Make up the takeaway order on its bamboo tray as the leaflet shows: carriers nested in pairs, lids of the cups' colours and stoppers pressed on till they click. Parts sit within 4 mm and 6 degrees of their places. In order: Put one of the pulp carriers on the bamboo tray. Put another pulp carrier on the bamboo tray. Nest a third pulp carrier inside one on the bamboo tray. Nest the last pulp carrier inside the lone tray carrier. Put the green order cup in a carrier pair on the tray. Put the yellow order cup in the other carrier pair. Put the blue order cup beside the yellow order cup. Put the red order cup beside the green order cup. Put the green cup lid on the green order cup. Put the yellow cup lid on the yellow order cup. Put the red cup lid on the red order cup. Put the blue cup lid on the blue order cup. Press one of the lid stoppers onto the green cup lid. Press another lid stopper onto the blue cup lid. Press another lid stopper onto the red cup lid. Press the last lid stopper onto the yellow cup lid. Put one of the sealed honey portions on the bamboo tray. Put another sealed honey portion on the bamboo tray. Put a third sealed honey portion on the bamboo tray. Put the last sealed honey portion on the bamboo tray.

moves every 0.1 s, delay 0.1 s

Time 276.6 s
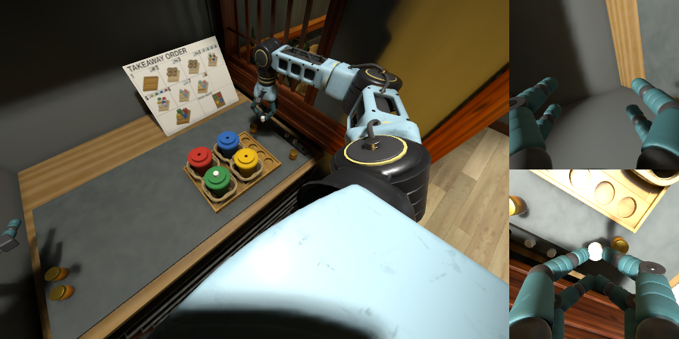C557 R503617385501600501406500534011t518488630i519515631m481505628r481495628e561562336 L363587275454530584498594465083t519550631i519451631m481450631r481550631e424610173 E455557

R429469449
R432480452499499501500
R440494457
R456508468
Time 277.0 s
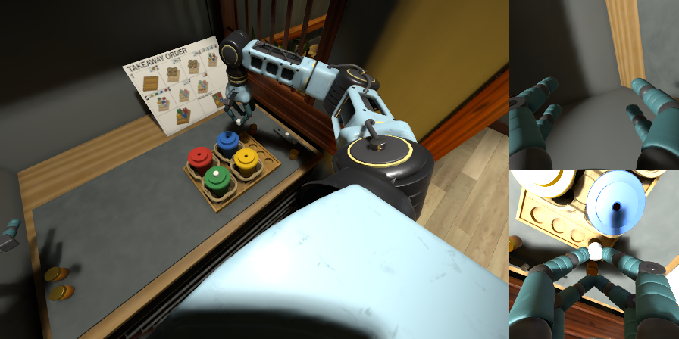C557 R481610370500600500406500534011t518488630i519515631m481505628r481495628e550565338 L363587275454530584498594465083t519550631i519451631m481450631r481550631e424610173 E455557

R474516480
R488515490
hold
hold
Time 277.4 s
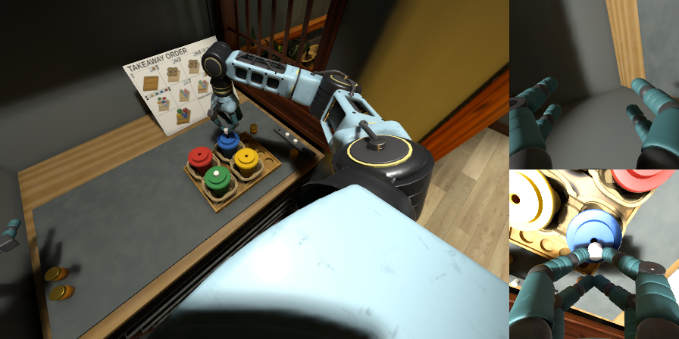C557 R475615366500600500406500534011t518488630i519515631m481505628r481495628e546568338 L363587275454530584498594465083t519550631i519451631m481450631r481550631e424610173 E455557

hold
hold
hold
R502505499
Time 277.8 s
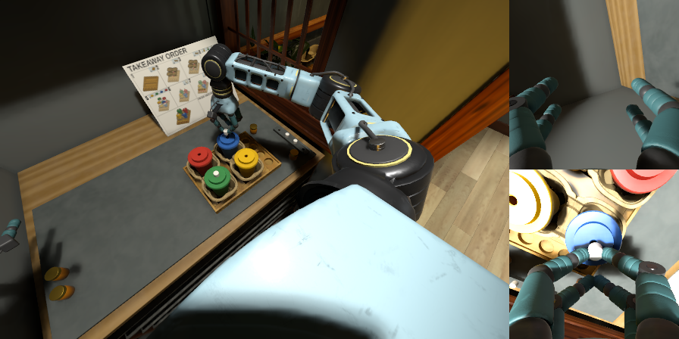C557 R475615366500600500406500534011t518488630i519515631m481505628r481495628e546568338 L363587275455530584498594465083t519550631i519451631m481450631r481550631e424610173 E455557

R503511499
R503513499
R502512499
R501510499
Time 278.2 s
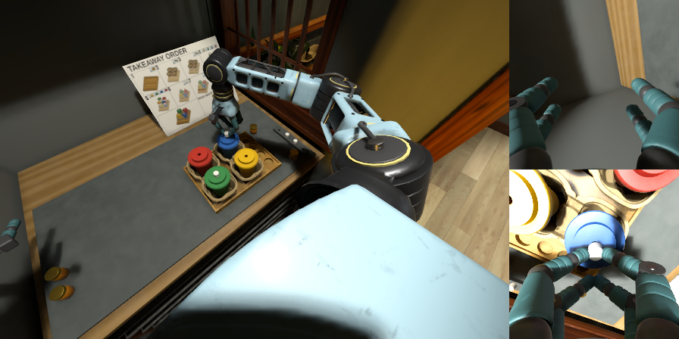C557 R475619366500600500406500534011t518488630i519515631m481505628r481495628e547569338 L363587275455530584498594465083t519550631i519451631m481450631r481550631e424610173 E455557

R500509499
R500508499
R501508499
R501509499
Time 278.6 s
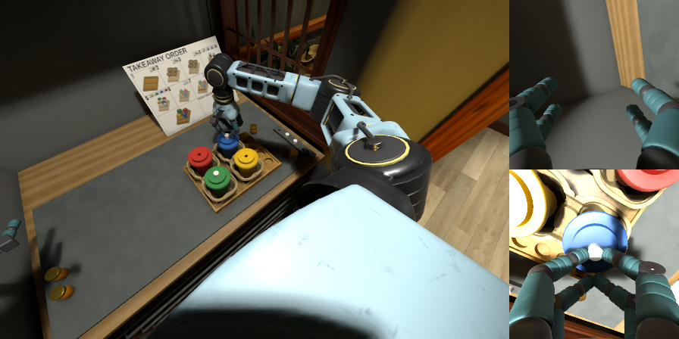C557 R475621366500600500406500534011t518488630i519515631m481505628r481495628e546570338 L363587275454530584498594465083t519550631i519451631m481450631r481550631e424610174 E455557

R501509499
hold
R501508500
hold
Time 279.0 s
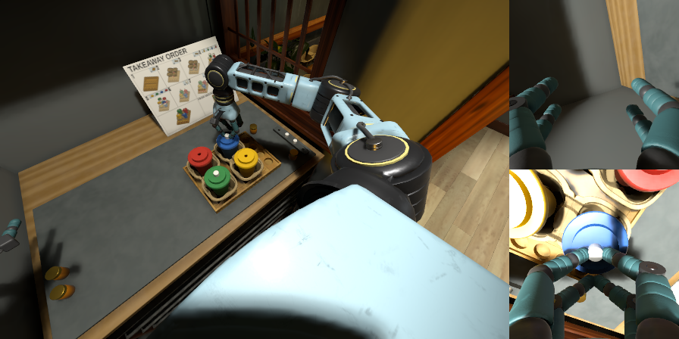C557 R475621366499600500406499534011t518488630i519515631m481505628r481495628e546570338 L363587275455530584498594465083t519550631i519451631m481450631r481550631e424610174 E455557

hold
R501504499
R501501499
R501500499
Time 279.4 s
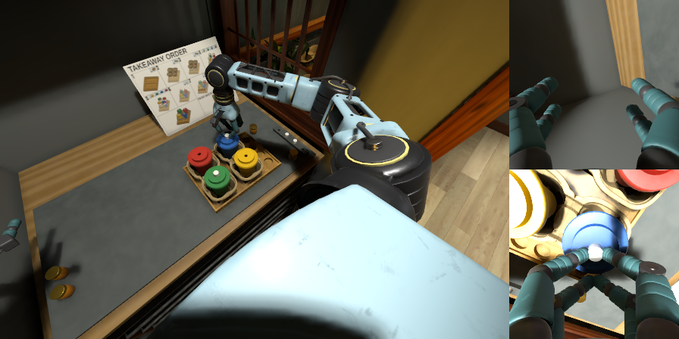C557 R475621366499600499406499534011t518488630i519515631m481505628r481495628e546570338 L363587275455530584498594465083t519550631i519451631m481450631r481550631e424610174 E455557

Rt500512495i500481492m500489494r500511494
R501500499t500504498i500493498m500496498r500504498
Rt500499500i500501500m500501500r500499500
Rt500497500i500503500m500503500r500497500
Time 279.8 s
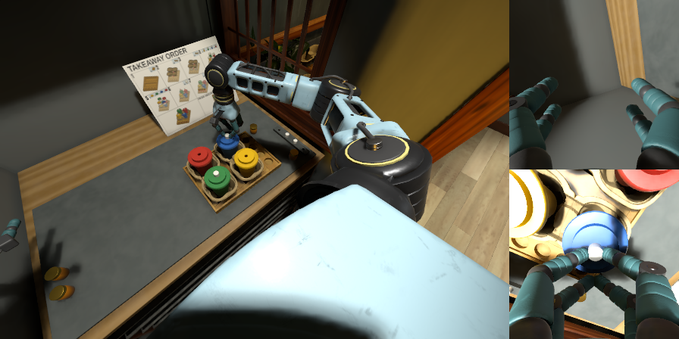C557 R475621366500600500406500534013t518487630i519516631m481506628r481494628e547570338 L363587275455530584498594465083t519550631i519451631m481450631r481550631e424610173 E455557

Rt500495500i500505500m500505500r500495500
Rt500493500i500507500m500510502r500490502
Rt500494500i500508500m500511502r500490502
Rt500494500i500508500m500509502r500491502
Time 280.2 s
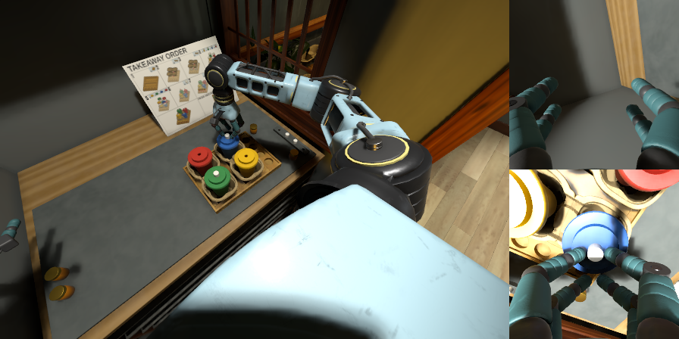C557 R475621366500600500406500534025t518481630i519522631m481514629r481486629e547570338 L363587275455530584498594465083t519550631i519451631m481450631r481550631e424610173 E455557

R500499499t500497501m500506502r500494502
R500492499t500499500i500502500
R501485500t500501500i500498500m500499500r500501500
R508478502t500507498i500488498m500490497r500510497
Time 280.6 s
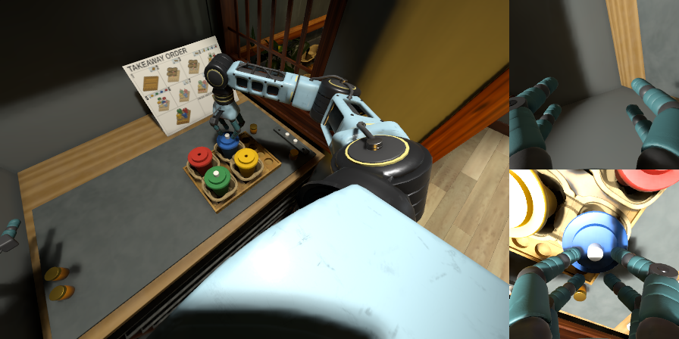C557 R475619366500600500406500534032t518478631i519526631m481520631r481480631e547569338 L363587275455530584498594465083t519550631i519451631m481450631r481550631e424610173 E455557

R518477506t500509497i500484496m500486495r500514495
R535487514t500505498i500490497m500492497r500508497
R551500521t500497501i500501501m500504501r500495501e536486495
R563513527t500492503i500508503m500513504r500487504
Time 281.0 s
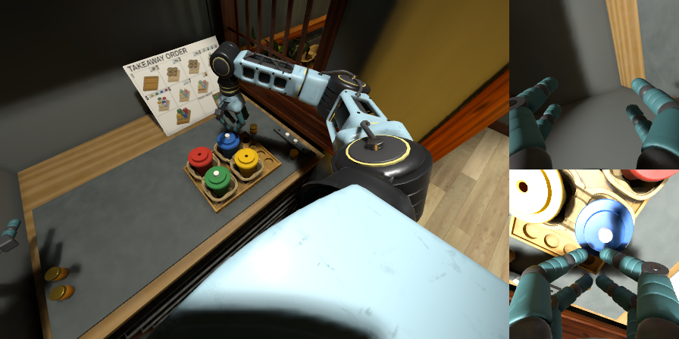C557 R484615370500600500406500534014t518484629i519514628m481510628r481490628e554566337 L363587275455530584498594465083t519550631i519451631m481450631r481550631e424610173 E455557

R569521529i500509503m500513503r500487503
R571525530m500509502
R572526531501500499500t500498500
R572527531
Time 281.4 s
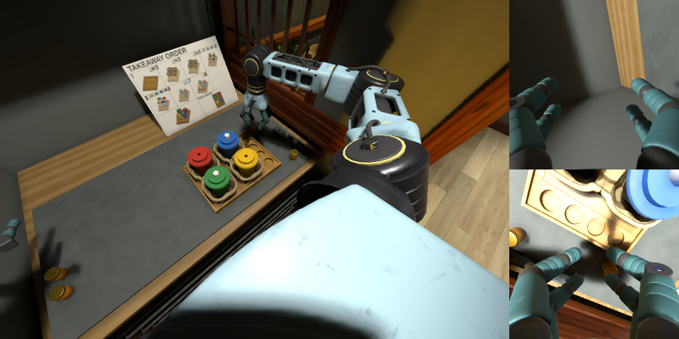C557 R505622379500600500406500534029t518478631i519523631m481522631r481478631e567562333 L363587275455530584498594465083t519550631i519451631m481450631r481550631e423610173 E455557

R572526531
R569525529501501499500
R564523526
R551518521
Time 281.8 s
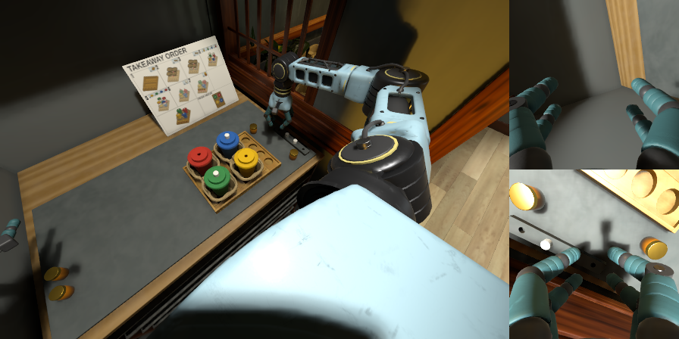C557 R527631389500600500406500534030t518477631i519523631m481523631r481477631e573559330 L363587275455530584498594465083t519550631i519451631m481450631r481550631e423610173 E455557

R537513514
R521507507
hold
hold
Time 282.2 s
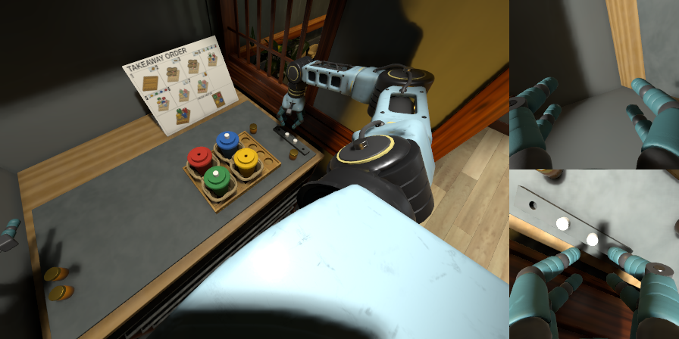C557 R536634393500600500406500534030t518477631i519523631m481523631r481477631e574559330 L363587275455530584498594465083t519550631i519451631m481450631r481550631e423610173 E455557

hold
hold
R500507499
R500516498
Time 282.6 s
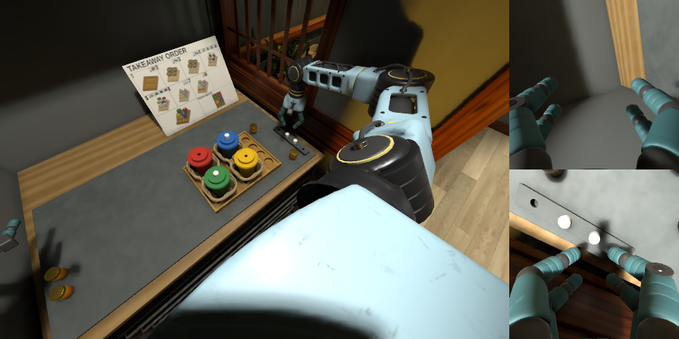C557 R536635393501600500406500534030t518477631i519523631m481523631r481477631e574559330 L363587275455530584498594465083t519550631i519451631m481450631r481550631e423610173 E455557

R500526498
R500531498
R500527498
R500520498
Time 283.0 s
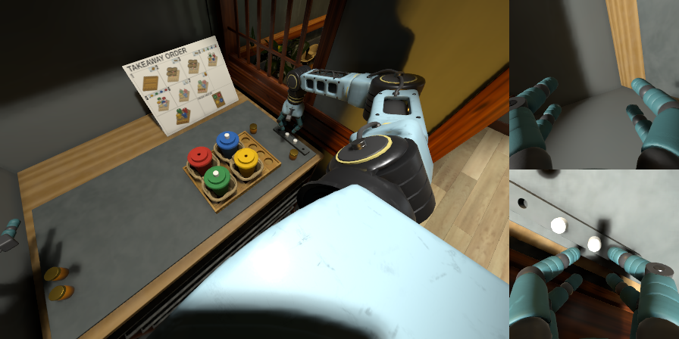C557 R536644393501600500406501534030t518477631i519523631m481523631r481477631e572563330 L363587275455530584498594465083t519550631i519451631m481450631r481550631e423610173 E455557

R500511498
hold
hold
Rt500505500i500495500m500495500r500504500
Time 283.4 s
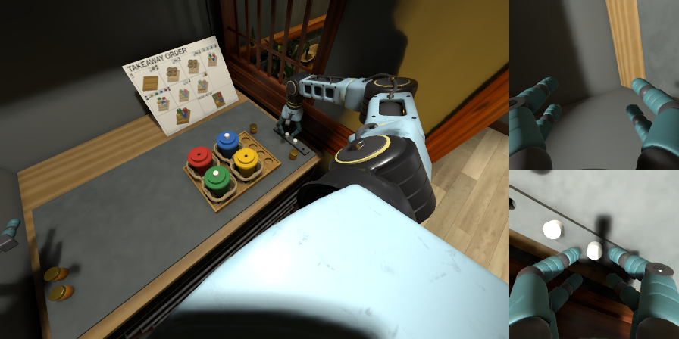C557 R536647393501600500406501534030t518477631i519523631m481523631r481477631e571564331 L363587275454530584498594465083t519550631i519451631m481450631r481550631e423610173 E455557

hold
Rt500505500i500495500m500495500
Rt500505500i500495500m500495500r500504500
Rt500505500i500495500m500495500r500504500
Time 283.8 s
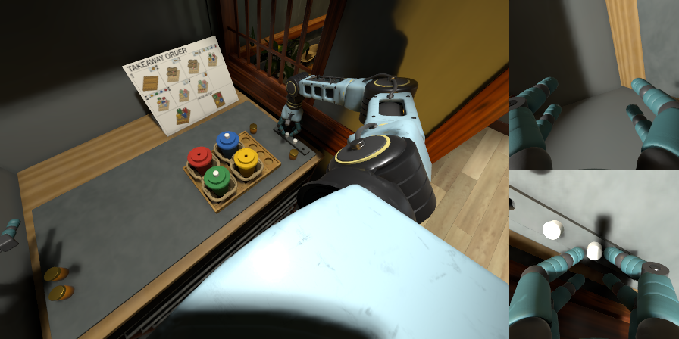C557 R536647393501600500406501534019t518483631i519518631m481518631r481481631e571564330 L363587275455530584498594465083t519550631i519451631m481450631r481550631e423610173 E455557

Rt500505500i500495500m500495500r500504500
Rt500505500i500495500m500495500r500504500
Rt500499500i500500499m500495500r500504501
Rr500504501
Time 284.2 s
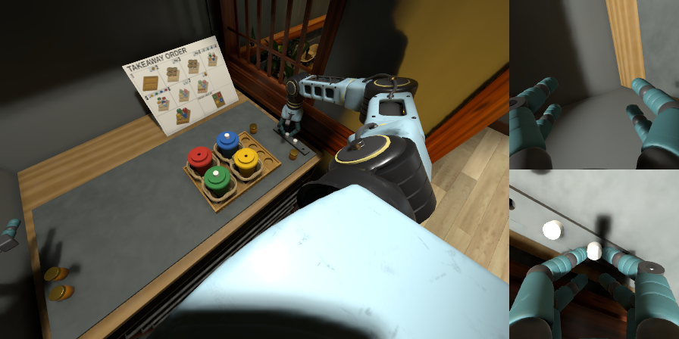C557 R536647393501600500406501534014t518486632i519516632m481512631r481485631e571564331 L363587275454530584498594465083t519550631i519451631m481450631r481550631e423610173 E455557

Ri500500499r500504500
Rt500508498i500490497m500493497r500507497
Rt500514495i500481493m500485492r500515492
Rt500518492i500474488m500478487r500520488
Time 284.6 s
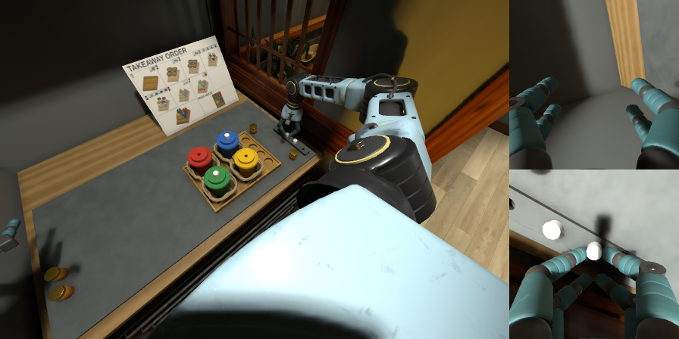C557 R536647393501600500406501534012t518487631i519515631m481506629r481492629e571564330 L363587275454530584498594465083t519550631i519451631m481450631r481550631e423610173 E455557

Rm500483490r500516491
hold
Rr500515492
hold
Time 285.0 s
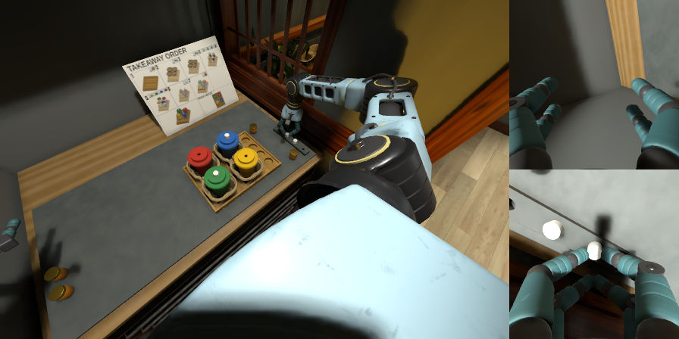C557 R536647393501600500406501534011t518487630i519514631m481504628r481494628e571564330 L363587275455530584498594465083t519550631i519451631m481450631r481550631e423610173 E455557

hold
R500490499
R500479499
R499463498
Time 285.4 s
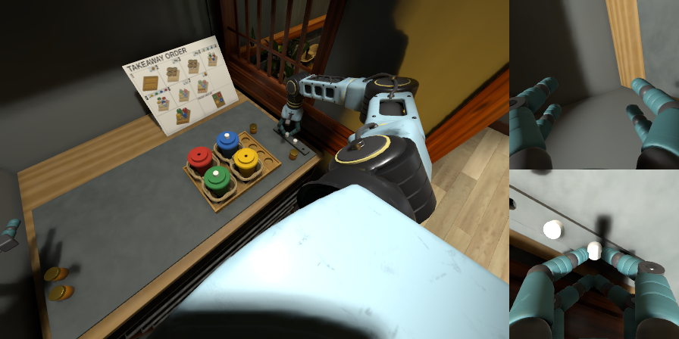C557 R536645393501600501406500534011t518487630i519514631m481504628r481494628e572563330 L363587275454530584498594465083t519550631i519451631m481450631r481550631e423610173 E455557

R495452496
R480450487
R462454477499500501500
R443462468
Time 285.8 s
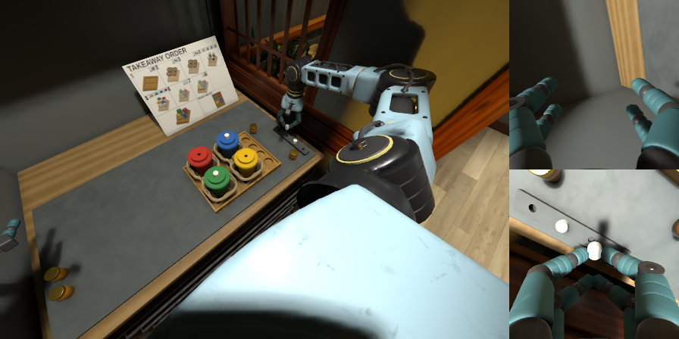C557 R531630390500600501406500534011t518488630i519515631m481504628r481494628e575558329 L363587275454530584498594465083t519550631i519451631m481450631r481550631e423610173 E455557

R431468461
R424472457e478509512
R422474456e470512515
R421475455e464514516
